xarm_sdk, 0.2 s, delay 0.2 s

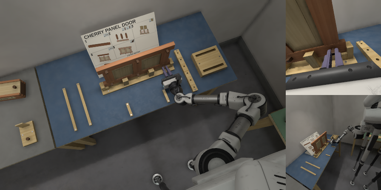R 793 -71 80, 98 1 -21, 1 -100 -1, 11. Base. Camera 371 227 1228, 26 -10 -96, -35 -94 0
arm.set_servo_cartesian([792.8, -70.8, 79.8, -178.4, -78.1, -1.1])
arm.set_gripper_position(85)
base.move(0.0, 0.0, 0.0)

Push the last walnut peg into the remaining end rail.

arm.set_servo_cartesian([803.7, -70.7, 79.8, -178.3, -78.1, -1.0])
arm.set_gripper_position(0)
base.move(0.1, 0.2, 0.0)
